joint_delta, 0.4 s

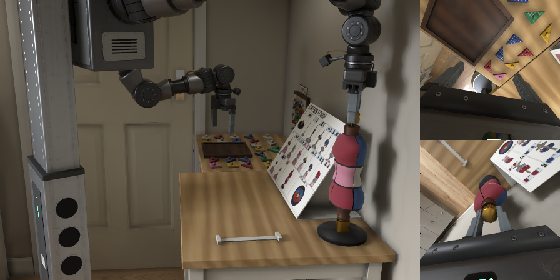R joints 111 65 -123 83 -77 10 -14, 483 -575 325, 0 0 -100, 86 52 0, 30. L joints 28 -7 -12 78 -1 -107 15, 571 134 141, 0 0 -100, 0 -100 0, 110. Torso joints 880. Base. Camera -397 -1294 556, 52 81 -26, 84 -53 1

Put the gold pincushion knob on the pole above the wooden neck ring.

R476506537496485488781492 B500500500
